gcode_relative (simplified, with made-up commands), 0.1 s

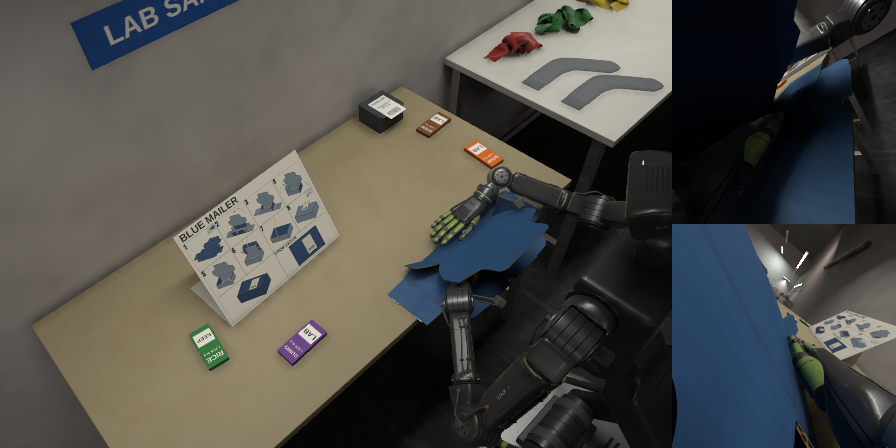R 495 -28 824, -2 40 -91, 11 91 40, 27, tips 51 107 71, 27 144 97, 5 153 102, -17 145 97, -40 123 85. L 396 60 802, 18 -33 -93, -56 74 -37, 30, tips 56 -104 75, 27 -144 97, 4 -154 102, -18 -145 97, -40 -124 84. Base. Camera -117 914 2186, 51 -40 -76, -68 -73 -7

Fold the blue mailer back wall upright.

T1 G91 G1 X0.0 Y0.0 Z0.0 A0.0 B0.0 C0.0 S48.8
T2 G91 G1 X0.0 Y0.0 Z0.0 A0.0 B0.0 C0.0 S14.8
